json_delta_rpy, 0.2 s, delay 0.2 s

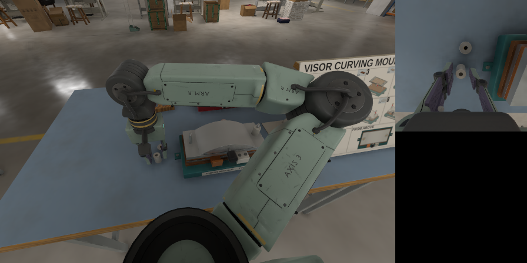R 515 68 887, 0 0 -100, 0 -100 0, 36. Base. Head -10 48. Camera 234 -14 1285, 66 -12 -74, -17 -98 0

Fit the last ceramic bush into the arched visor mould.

{"arm": {"position": {"x": -0.1, "y": 0.0, "z": -0.4}, "grip": 0.08}}
